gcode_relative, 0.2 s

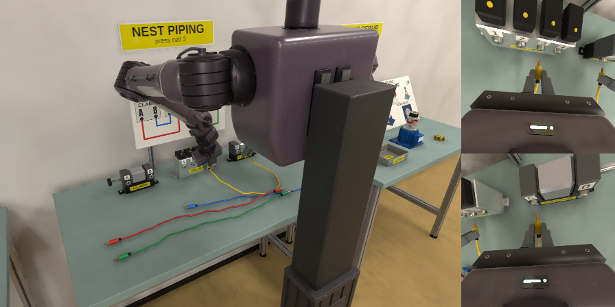R 530 -210 65, 46 22 -86, -1 -97 -26, 12. L 529 -16 64, 45 -23 -86, 0 -97 26, 12. Base. Camera -472 514 702, 75 -48 -46, -54 -84 1

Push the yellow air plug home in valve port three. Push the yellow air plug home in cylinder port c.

T1 G91 G1 X5.3 Y2.0 Z0.1 A0.2 B0.9 C0.8 S0.0
T2 G91 G1 X5.9 Y-0.8 Z1.5 A0.0 B0.0 C0.0 S0.0
